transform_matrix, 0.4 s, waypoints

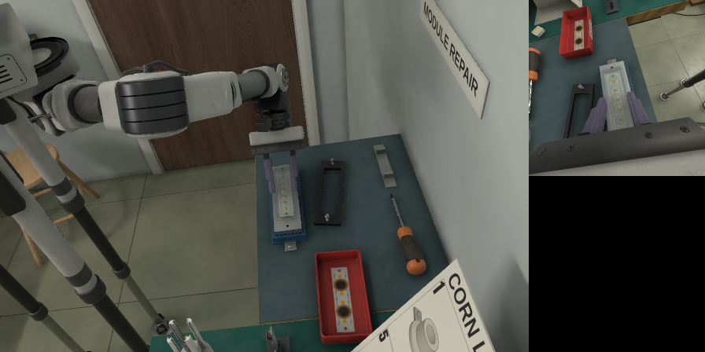R 582 -243 61, -27 -59 -76, -91 41 1, 37. Camera 358 -880 759, 20 69 -70, 89 -43 -16
matrix: -0.306 -0.913 -0.270 0.582 -0.701 0.407 -0.585 -0.243 0.644 0.010 -0.765 0.061; gripper: 0.037

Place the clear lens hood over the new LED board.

matrix: -0.306 -0.913 -0.269 0.583 -0.701 0.407 -0.585 -0.243 0.644 0.009 -0.765 0.052; gripper: 0.034
